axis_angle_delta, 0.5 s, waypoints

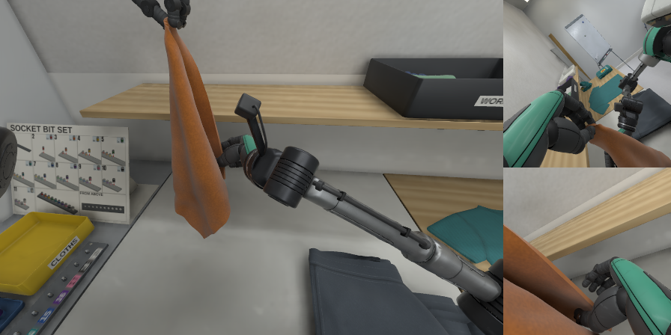R 504 149 1077, 20 88 -42, 98 -22 -1, 36, tips 15 22 125, 21 73 125, 4 72 125, -13 73 122, -27 75 110. L 447 162 1317, -1 -35 -94, 2 94 -35, 0, tips 17 -45 122, 22 -57 125, 4 -52 124, -13 -50 122, -28 -53 109. Base. Head 8 28. Camera 147 13 1311, 81 12 -58, 14 -99 -2

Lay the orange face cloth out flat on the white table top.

right position: -0.4 -1.3 -0.4; rotation: 0.06 -0.18 -0.98 0.6; gripper: 2.9; thumb: 0.0 0.5 0.0; index: 0.0 -0.2 0.0; middle: 0.0 -0.3 0.0; ring: 0.0 -0.7 0.0; little: 0.0 -0.7 0.0
left position: 0.0 0.0 0.0; rotation: 0.77 0.21 0.60 0.4; thumb: 0.0 -1.6 -0.8; index: -0.2 1.3 -0.5; middle: 0.0 0.3 -0.2; ring: 0.0 -0.1 0.0; little: 0.0 0.0 0.0
base: 0.0 0.0 0.0
